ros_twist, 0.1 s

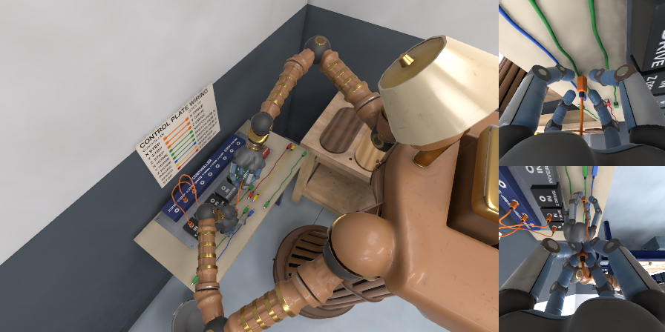R 520 104 303, 5 50 -87, -65 68 35, 9, tips 0 -14 178, 15 0 178, 0 15 178, -13 0 178. L 523 185 38, -17 -35 -92, 93 24 -27, 43, tips 0 31 179, 31 0 178, 0 -31 179, -31 1 178. Base. Camera 230 510 1221, 28 -46 -84, -86 -50 -1

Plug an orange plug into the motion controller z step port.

right_twist: {linear: {x: 0.000, y: 0.000, z: 0.000}, angular: {x: 0.00, y: 0.00, z: 0.00}}
right_gripper: {position: 0.000}
right_thumb: {thumb_x: 0.000, thumb_y: 0.000, thumb_z: 0.000}
right_index: {index_x: 0.000, index_y: 0.000, index_z: 0.000}
right_middle: {middle_x: 0.000, middle_y: 0.000, middle_z: 0.000}
right_ring: {ring_x: 0.000, ring_y: 0.000, ring_z: 0.000}
left_twist: {linear: {x: 0.001, y: -0.001, z: 0.005}, angular: {x: 0.00, y: 0.00, z: 0.00}}
left_gripper: {position: 0.042}
left_thumb: {thumb_x: 0.000, thumb_y: -0.015, thumb_z: -0.003}
left_index: {index_x: -0.011, index_y: 0.007, index_z: 0.003}
left_middle: {middle_x: 0.000, middle_y: 0.009, middle_z: 0.000}
left_ring: {ring_x: 0.011, ring_y: -0.005, ring_z: -0.001}
cmd_vel: {linear: {x: 0.000, y: 0.000}, angular: {z: 0.00}}
